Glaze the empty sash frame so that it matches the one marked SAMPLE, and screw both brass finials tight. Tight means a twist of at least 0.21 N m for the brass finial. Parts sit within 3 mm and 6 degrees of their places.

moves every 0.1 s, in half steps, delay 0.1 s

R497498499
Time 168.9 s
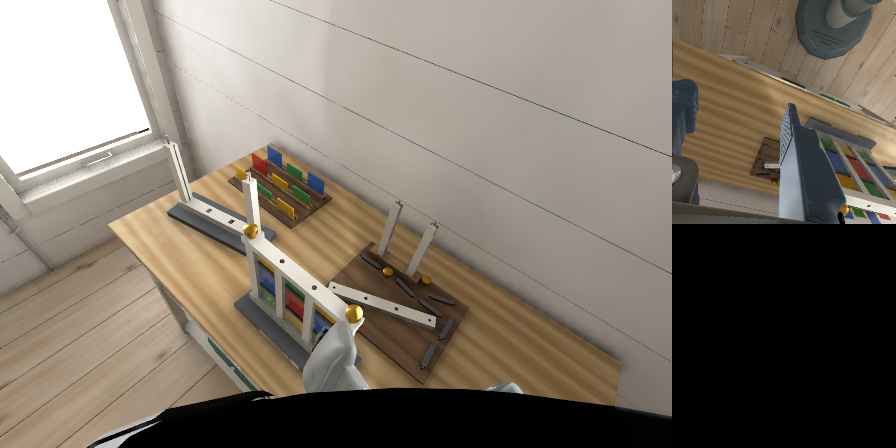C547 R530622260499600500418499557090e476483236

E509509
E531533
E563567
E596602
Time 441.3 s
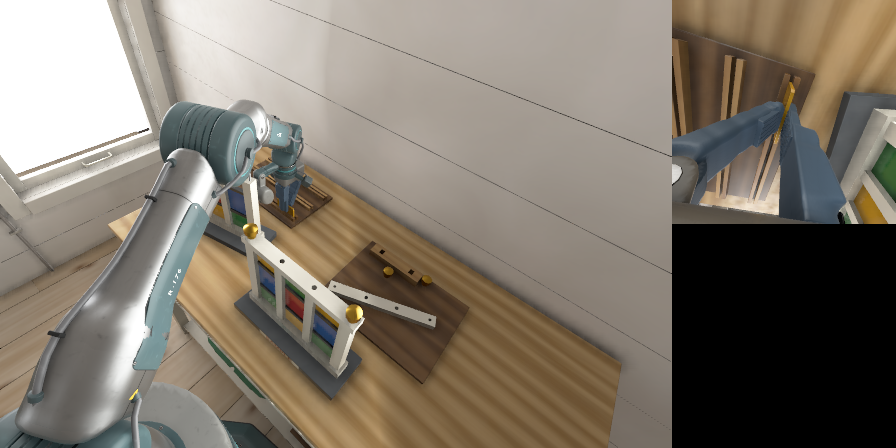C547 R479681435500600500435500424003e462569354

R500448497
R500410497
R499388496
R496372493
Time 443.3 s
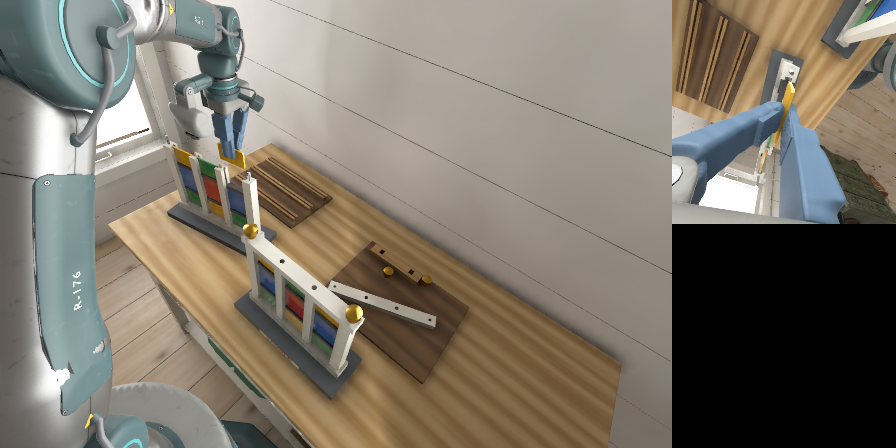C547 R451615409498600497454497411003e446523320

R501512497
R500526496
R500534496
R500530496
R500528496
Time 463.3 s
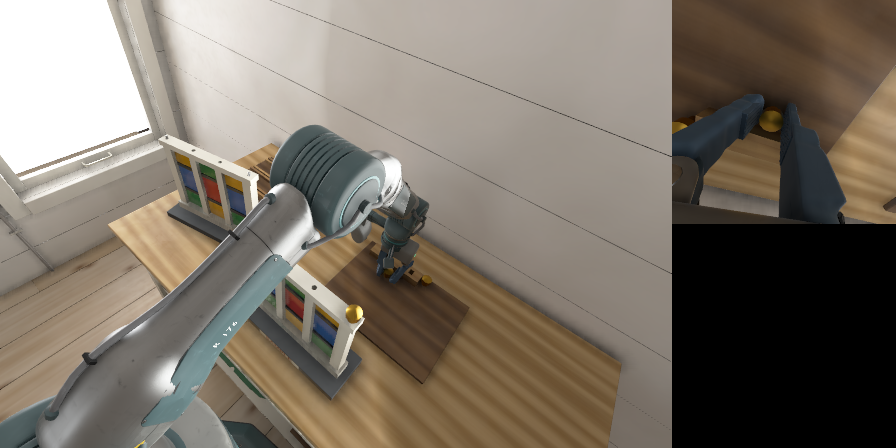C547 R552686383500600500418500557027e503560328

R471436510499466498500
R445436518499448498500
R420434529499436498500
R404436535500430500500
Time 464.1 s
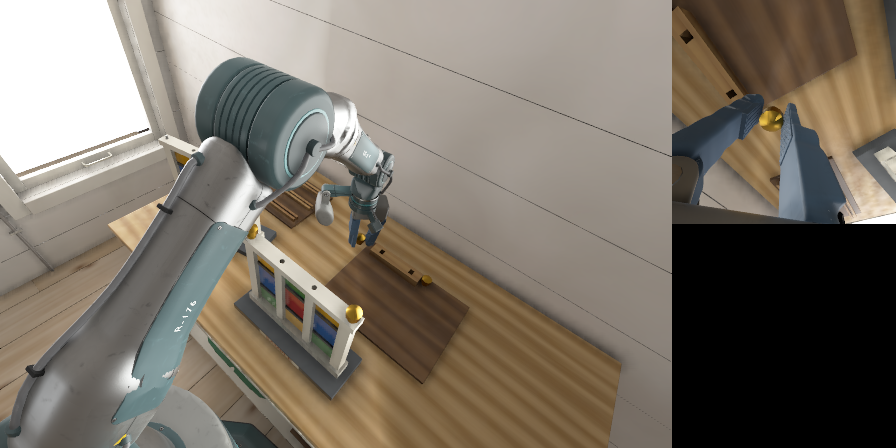C547 R527663392501600500401501488027e485542327

R395436539500426500500
R396434537500426500500
R396434537500428500500
R396434536499428502500
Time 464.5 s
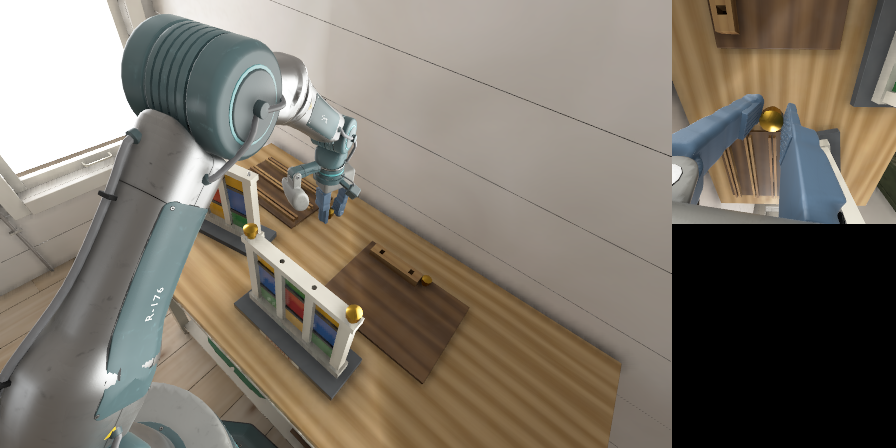C547 R506651400501600500421501439027e472534327

R397434538499426501500
R397434537501426502500
R397434537501426502500
R398434536500426500500
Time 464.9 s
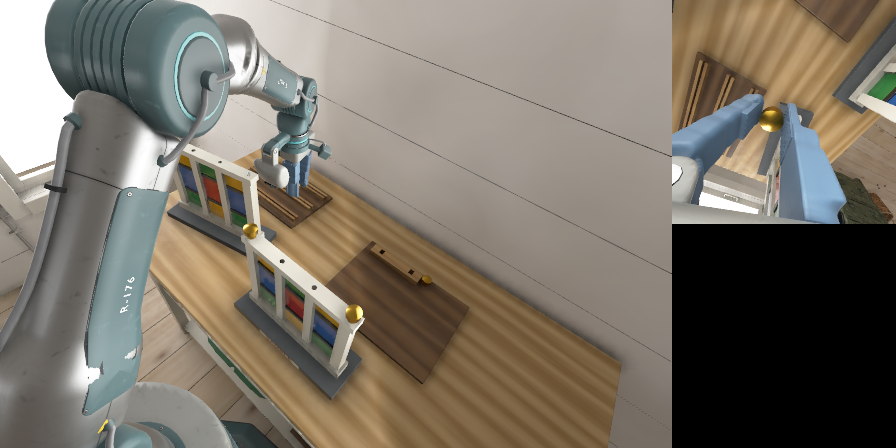C547 R485638409501600500462500408027e461530326

R398434536500426500500
R398436535500426500500
R398436536500426502500
R400438535500426502500
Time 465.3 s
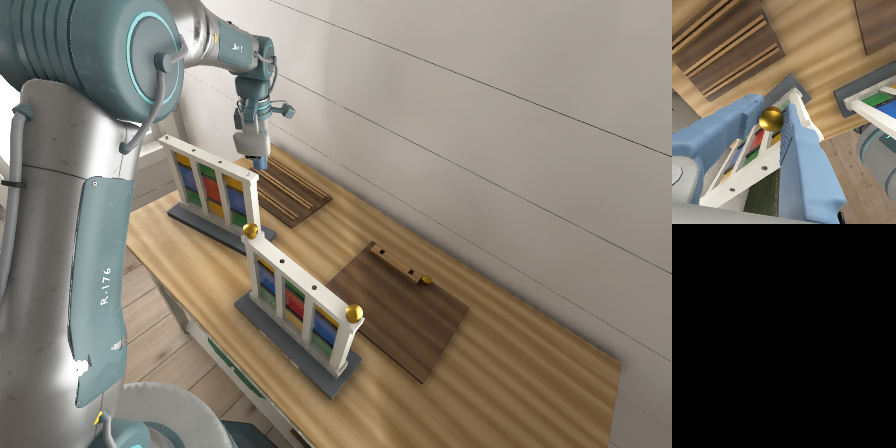C547 R464625417501600500514500401027e451529327

R411450529499424502500
R423460524502422501500
R426472523502426501500
R420478526502432501500
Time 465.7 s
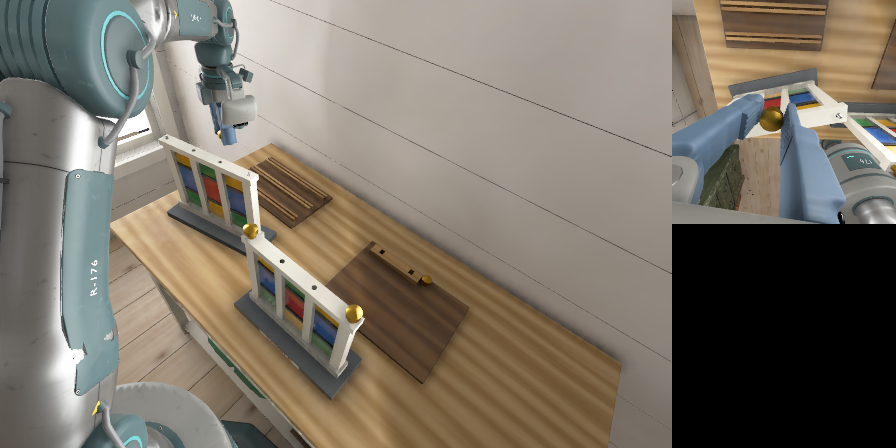C547 R445615423500600500563500422027e443531330

R403490529500438500500
R388500531500442500500
R386516531500442500500
R394528527501442502500
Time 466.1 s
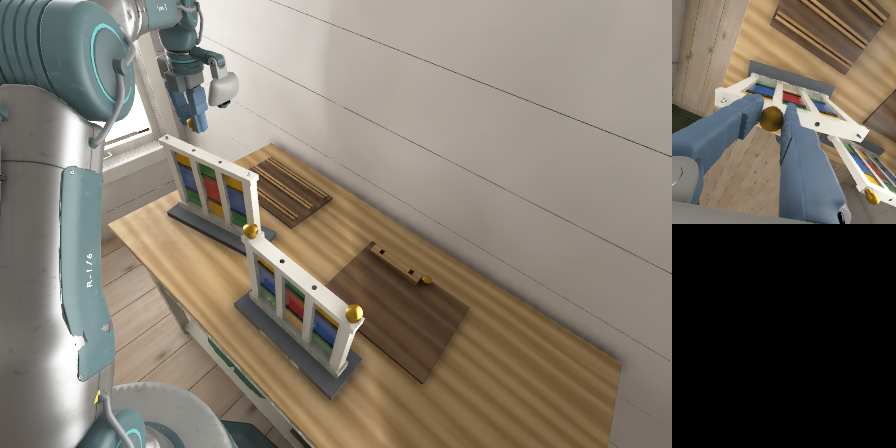C547 R426613430500600500591499458027e435537335

R420528519501452502500
R445522512502466502500
R474510504502482502500
hold
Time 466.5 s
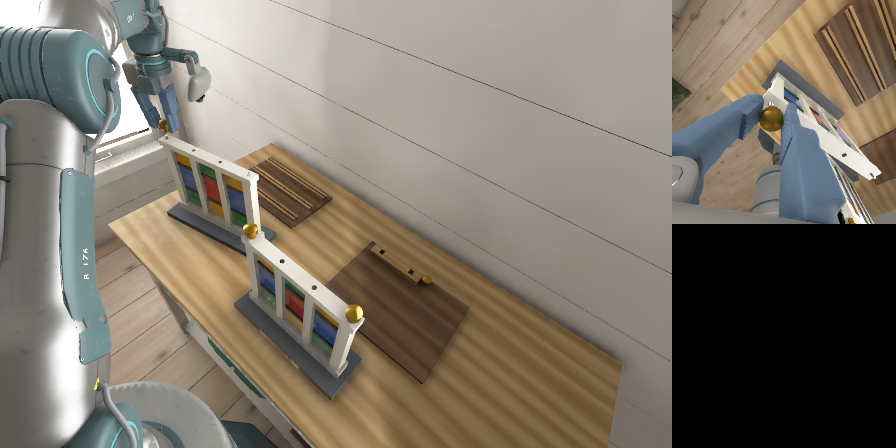C547 R409619435500600499600500491027e426545341

hold
hold
hold
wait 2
R504496494
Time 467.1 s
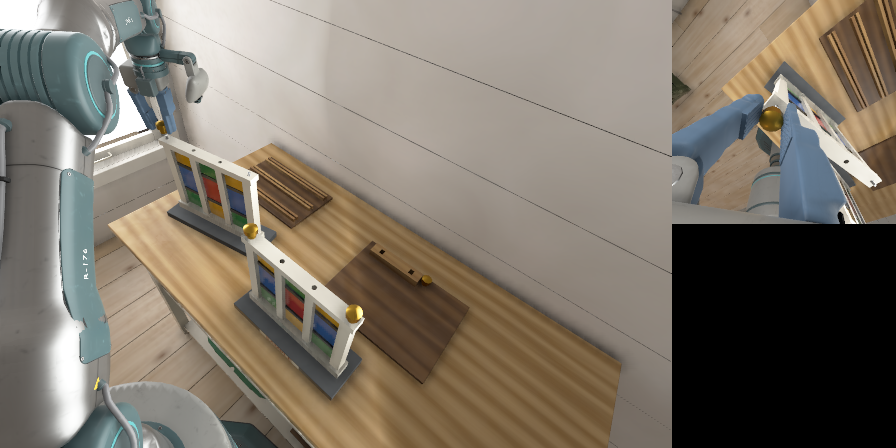C547 R408619435500600500600500494027e426546341

hold
hold
hold
hold
R502504498
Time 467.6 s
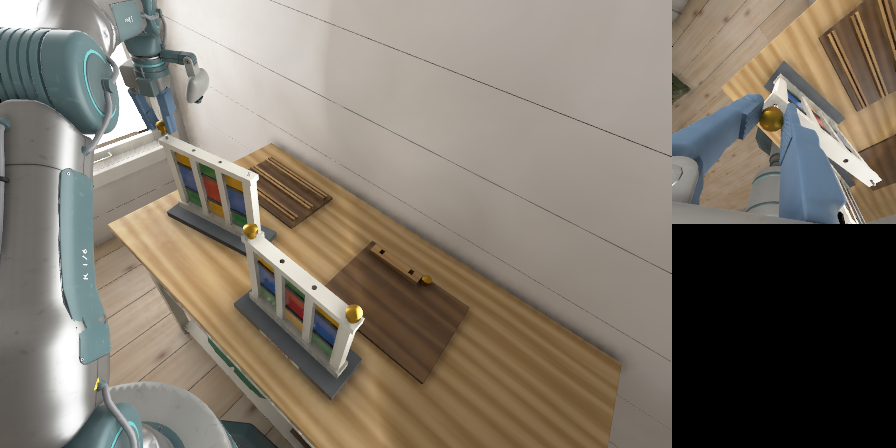C547 R408619435500600500600500494027e426545341

R502512498
R502516498
R500512498
R500504498
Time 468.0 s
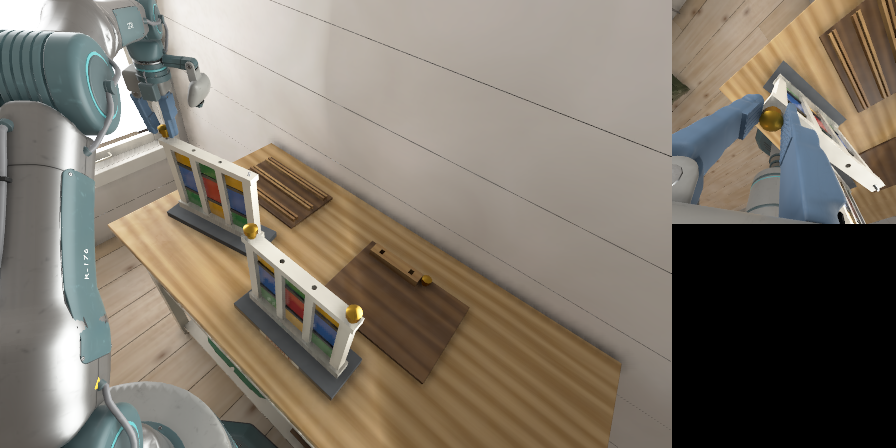C547 R408622435500600500600500494027e426546342

hold
R500496496
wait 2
R500498496
R500500496502508500500
R499500490500548500500
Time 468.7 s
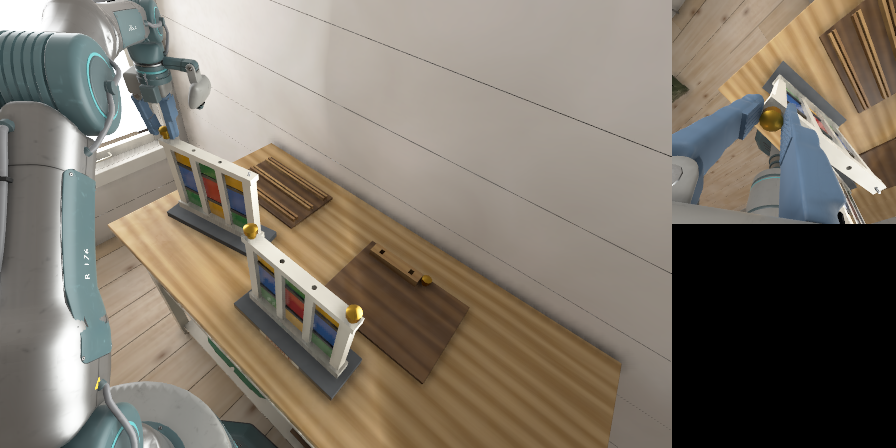C547 R408623435500600500600500494027e426546342

R499500486500594502500
R497500482500620502500
R495500483501626502500
R491500484498626501500
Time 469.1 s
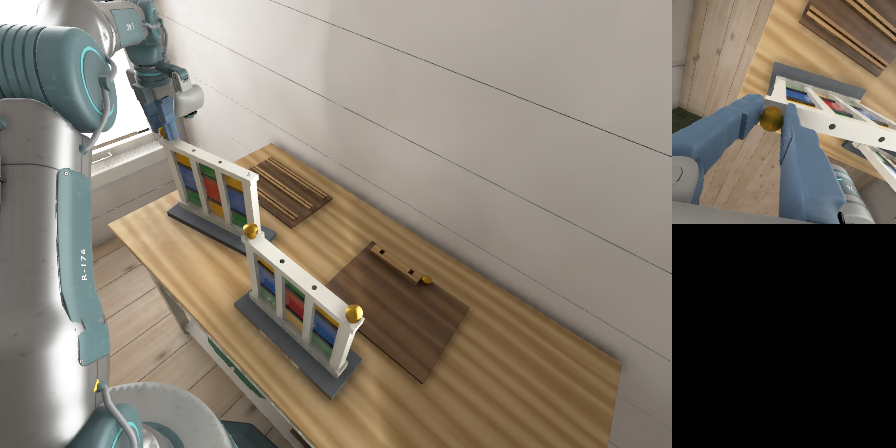C547 R408623433500600501582500443027e426544340

R489500485499626501500
R488500489501624503500
R486500491499624502500
R486500495500624504500
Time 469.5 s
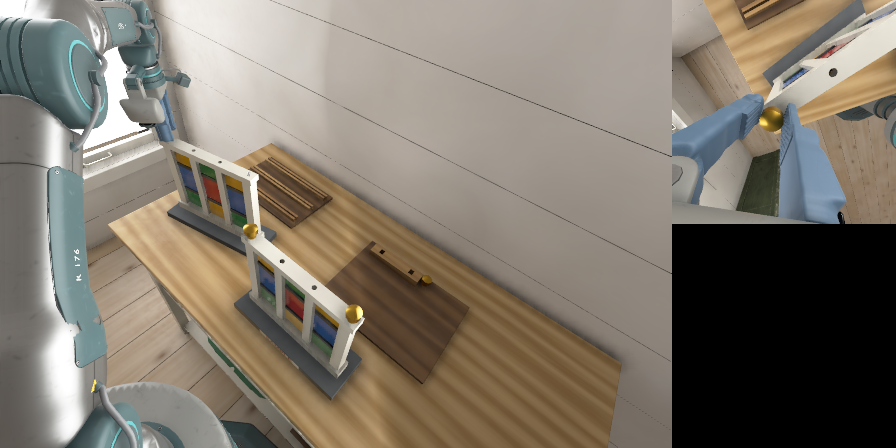C547 R406623431501600500508500400027e425542338

R486500498501626504500
R487500500501626502500
R488500503499626503500
R492500506500624503500
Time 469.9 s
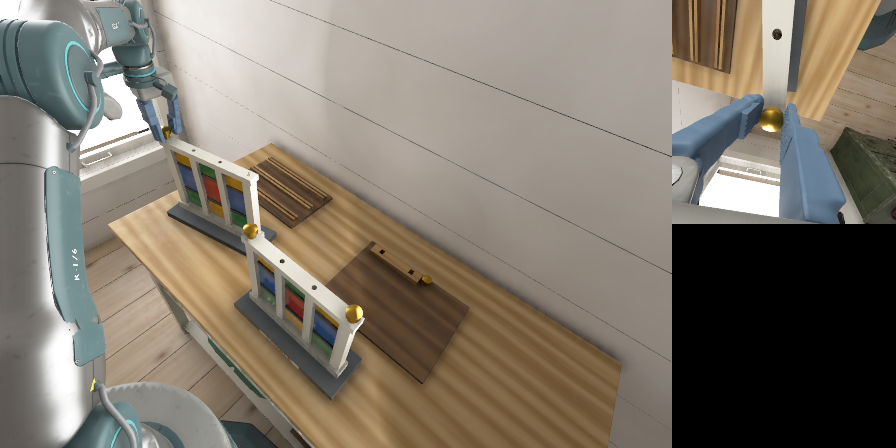C547 R403623431501600500428501431027e424543339

R493500508501624503500
R497500509501624503500
R499500510502626504500
R503500510502626504500
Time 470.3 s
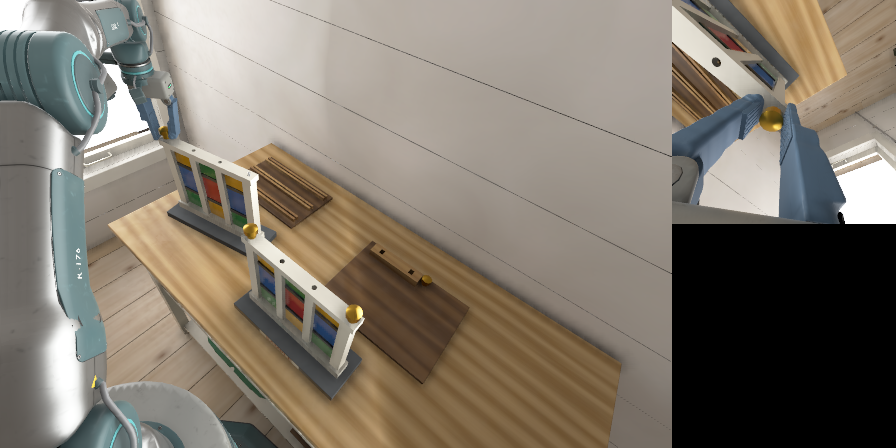C547 R401623433501600499401501511027e423546341

R505500509503626503500
R507500507502626503500
R510500507503626503500
R514502504502626504500
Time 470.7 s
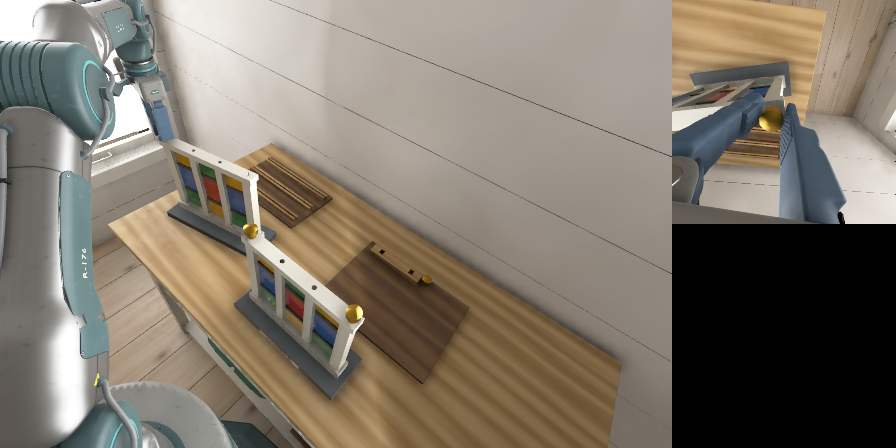C547 R402623436501600499446501584027e423550344

R515502501503626503500
R514502498502624500500
R516502495502624500500
R514502491502626499500
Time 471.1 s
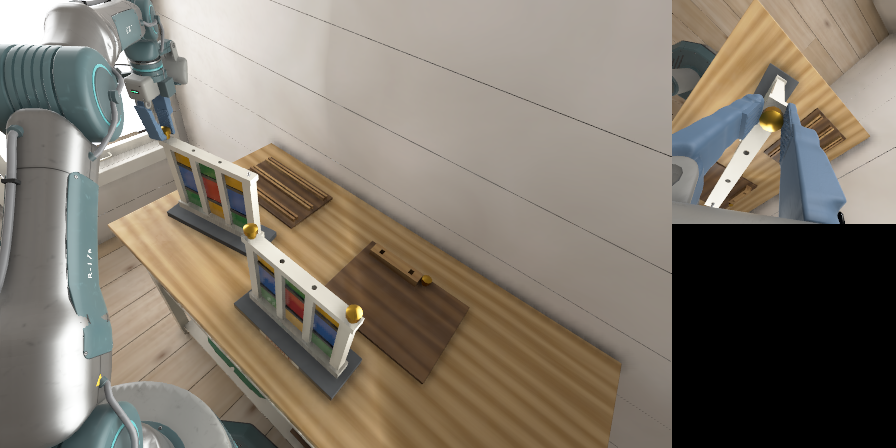C547 R405623437499600499530501595027e424550344

R513502490500618500500
R507502490500576500500
hold
hold
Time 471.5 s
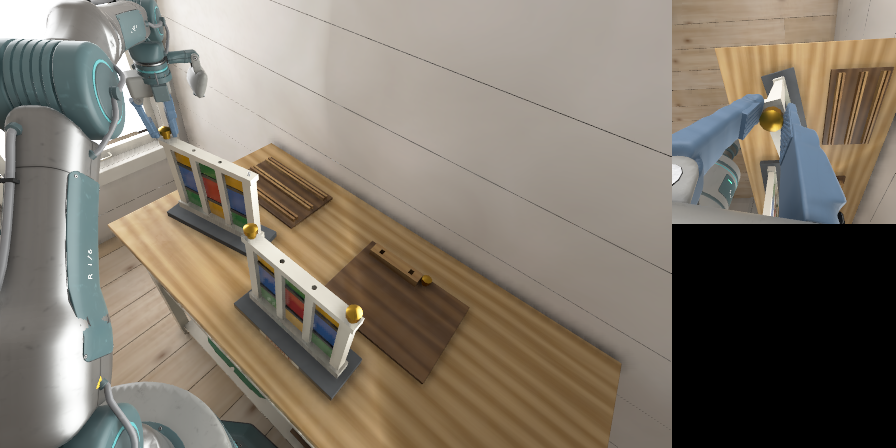C547 R407623437499600500588501548027e426548343

R500502496501500498500
hold
hold
R500496496500500500500
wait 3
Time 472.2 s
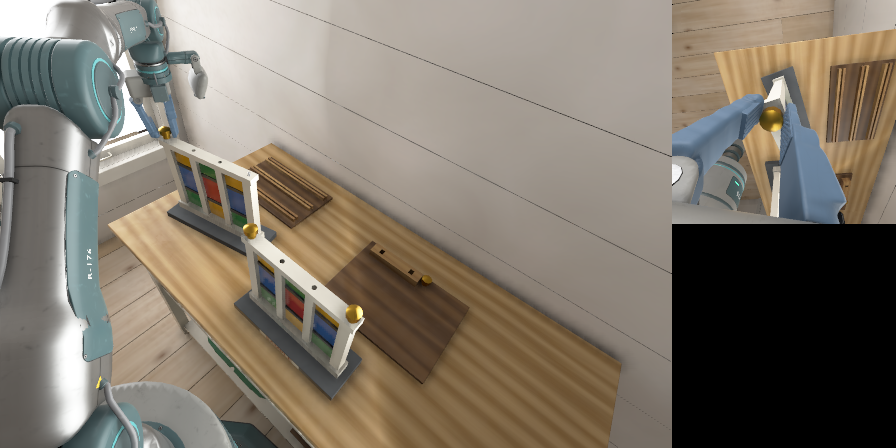C547 R407623436499600500589501545027e426548343

R500496496500500500500
hold
hold
hold
R500496496500498500511
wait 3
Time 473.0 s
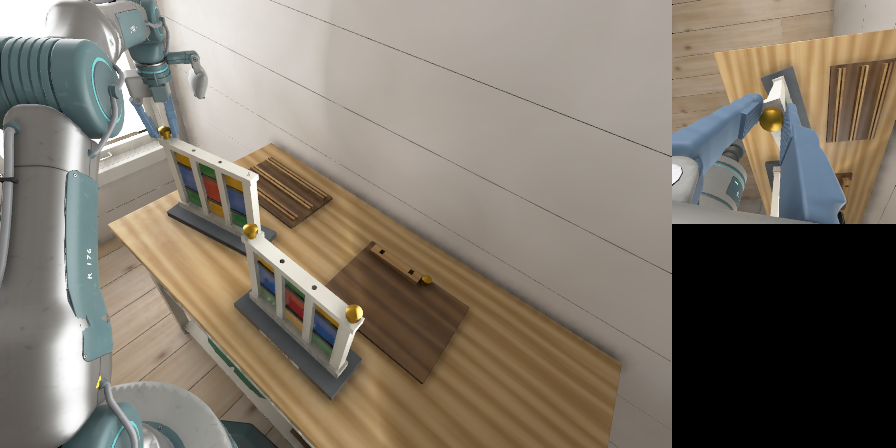C547 R407623436499600500589501545035e426548343

R501496498500488500500
R502496501501444498500
R500496504501400498500
R494496505501378498500
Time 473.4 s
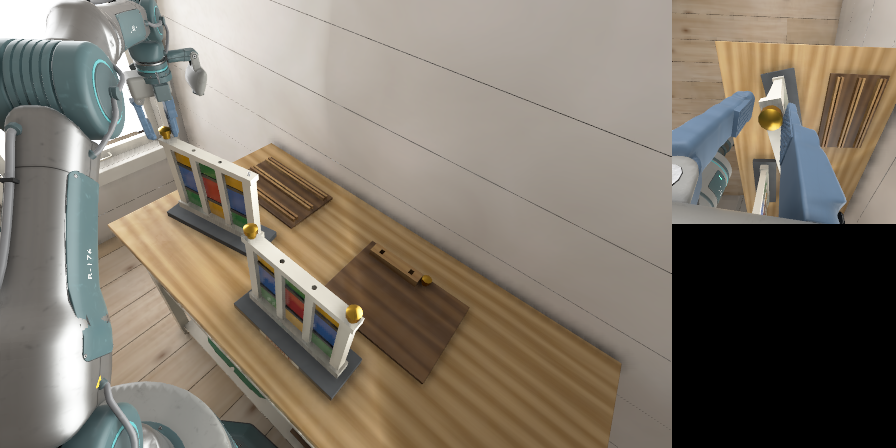C547 R407623437500600500576500566038e426549343

R488496505500374500500
R484496500500374500500
R482498497500376500500
R481496493502376500500
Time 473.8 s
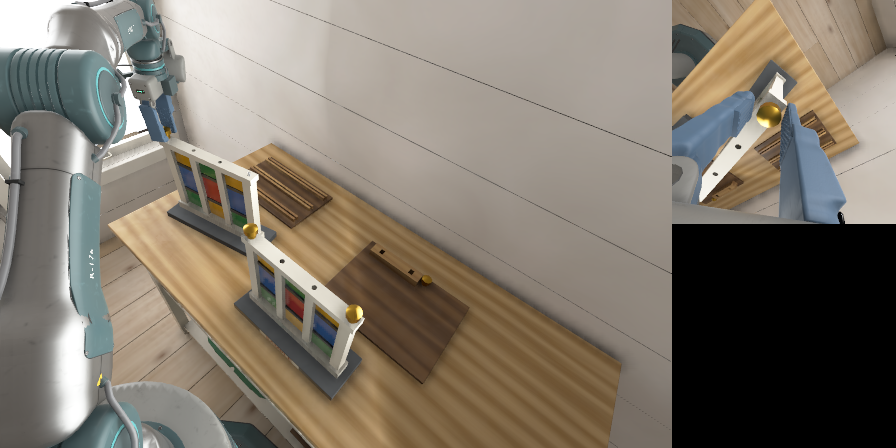C547 R405623438500600499497501600038e424552345

R481496489502374500500
R485496484501374498500
R489498481501376498500
R492496480500376500500
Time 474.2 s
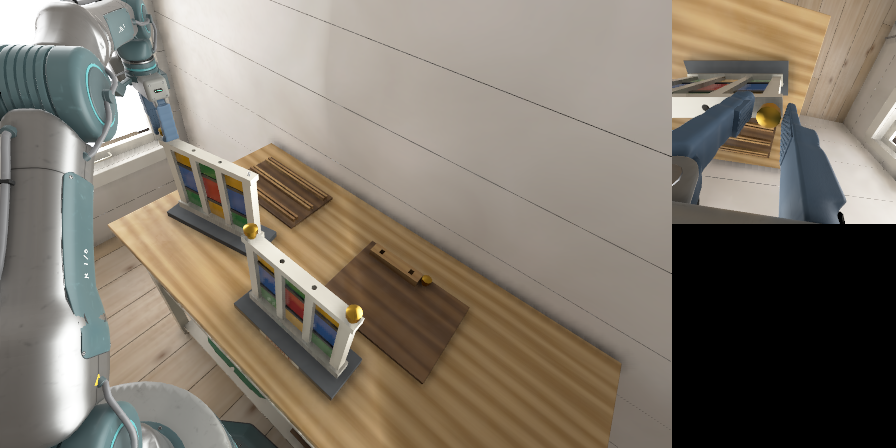C547 R401623436500600500421500561038e423550344

R496496479500376500500
R499496479499376498500
R504498477500374498500
R508496479500374500500
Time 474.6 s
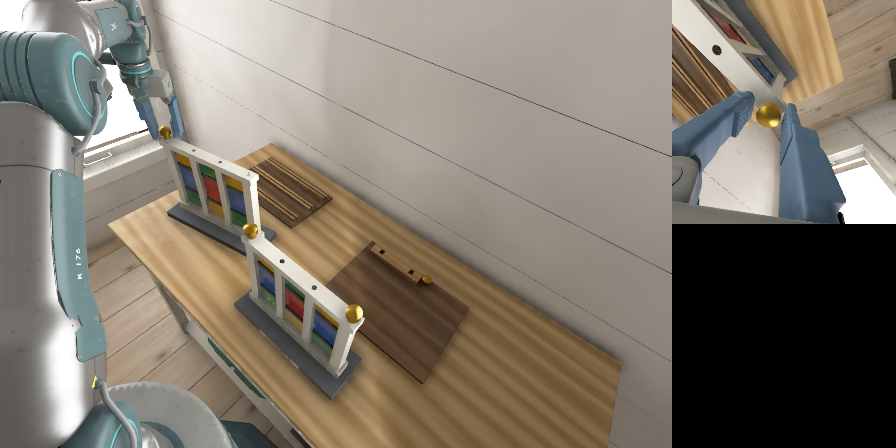C547 R400623433500600500402500478038e422546341

R513496481500376500500
R515496483501376498500
R517498486500376497500
R518496491499374498500
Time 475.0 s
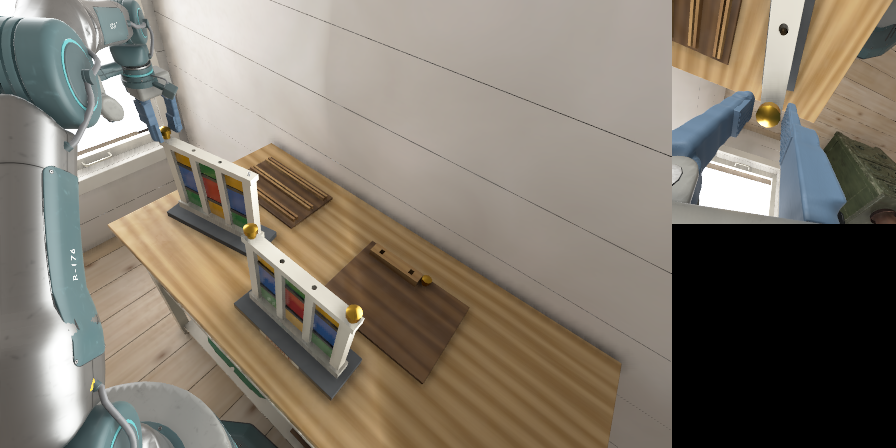C547 R403623430500600501455501411038e424542338

R520496497499374498500
R520496501500376498500
R520498504500376498500
R517498507500376500500
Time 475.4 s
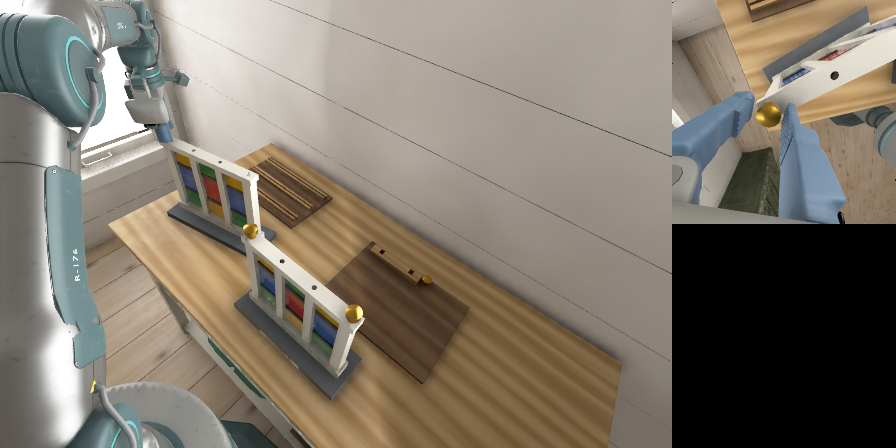C547 R407623430500600500540500409038e426541338

R513496510500374500500
R508496512501374499500
R502498513502386499494
R497498508502430499500
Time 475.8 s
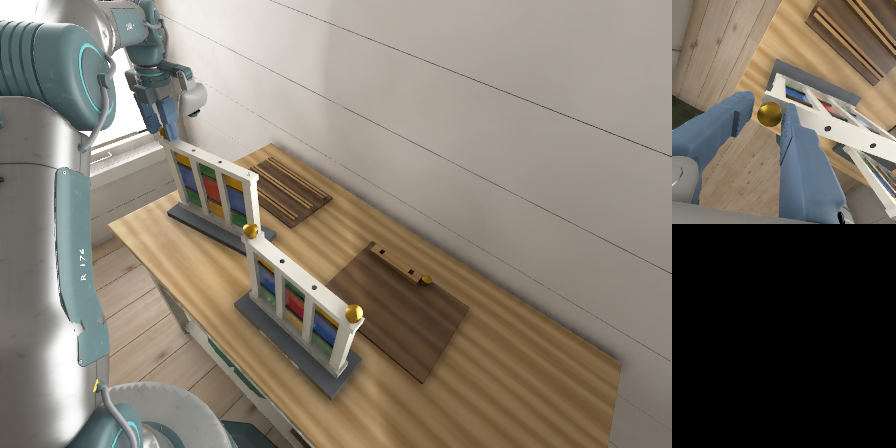C547 R409623433500600500596500473038e427543340

R496496501502474500463
R496496496
R498496496500500500500
hold
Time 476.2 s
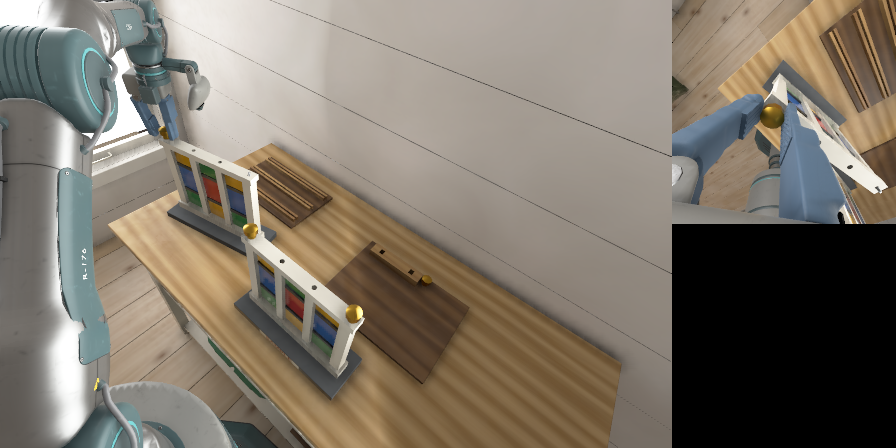C547 R408623434500600500600500494027e426545340

R498496494500512500500
R497496490500554502500
R495496486500598502500
R493496485500622502500
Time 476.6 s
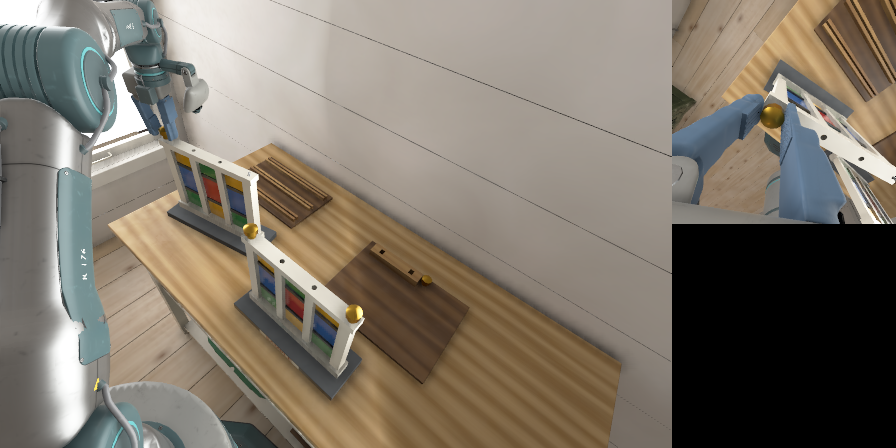C547 R408623433500600500596500471027e426544340

R490496487501626502500
R489496488500626503500
R487496491500626503500
R485496494501626503500
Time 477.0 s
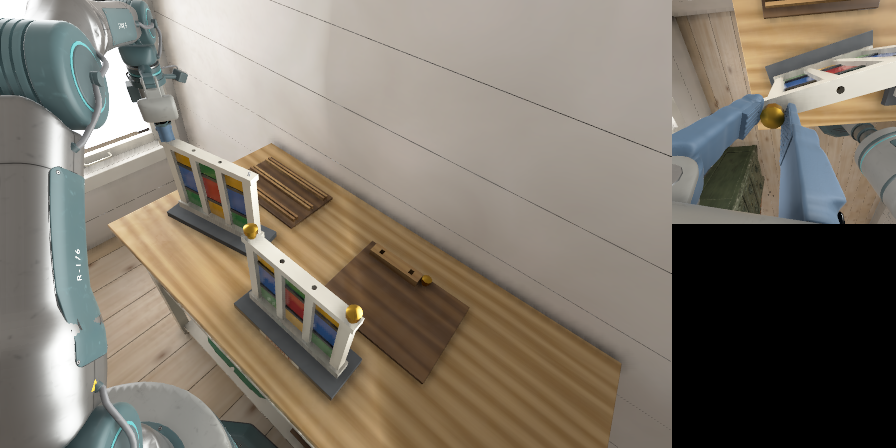C547 R406623431501600500538500408027e425543339

R486496498501624502500
R486496501502624502500
R488496504502624502500
R490496506501626504500
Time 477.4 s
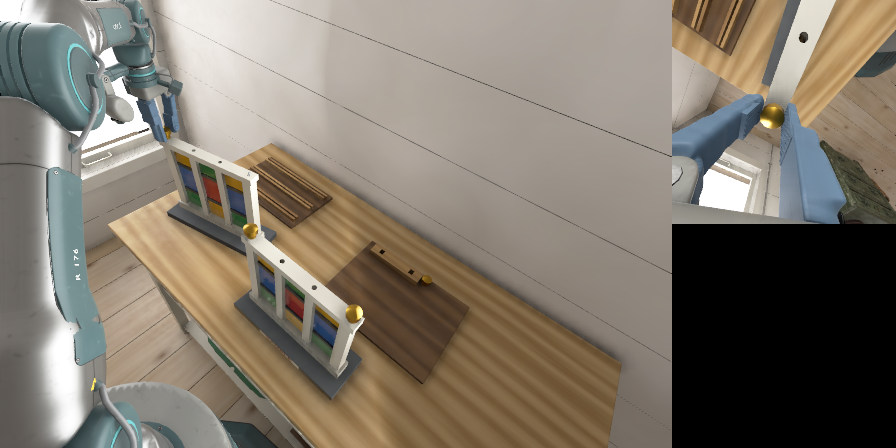C547 R403623431501600499453500412027e424543339

R493496507502626503500
R495496509501624501500
R498496511502624501500
R501496511502626501500
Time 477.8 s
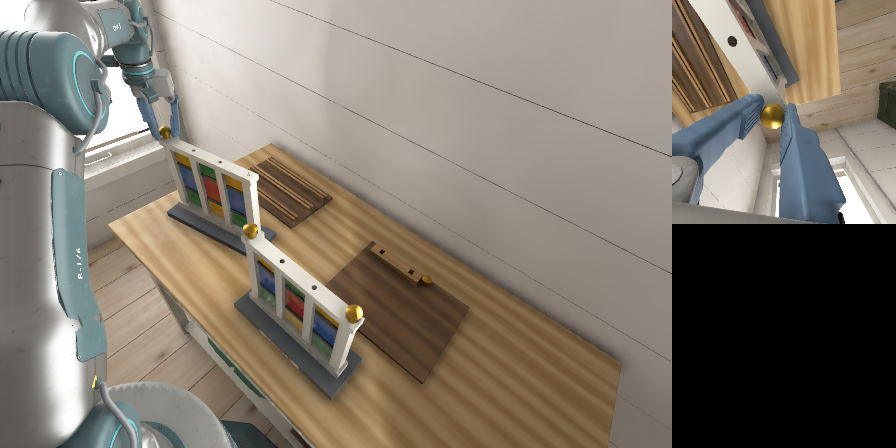C547 R402623433501600499402500480027e423546341

R505496510502626502500
R507496509502624502500
R511496507503624501500
R512496504503626501500
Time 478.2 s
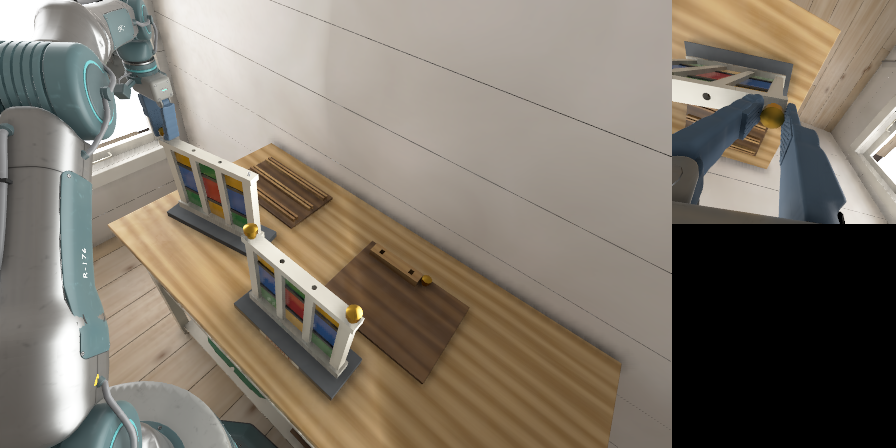C547 R402623436500600499423501563027e423549343

R513496501501626501500
R515496498502624501500
R515496494502624501500
R515496492502624500500
